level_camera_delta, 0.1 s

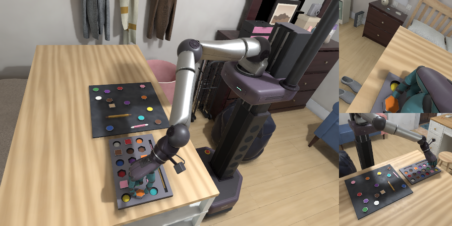R -7 660 357, 2 98 -21, -95 -5 -30, 15, tips 15 26 125, 15 66 126, 6 45 64, -11 42 57, -22 41 52. Base. Camera 1591, 9 64 76, 99 -14 0

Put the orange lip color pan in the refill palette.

R500500503500500500485t500508498i501492498m500500500r500500500l500500500 B500500500
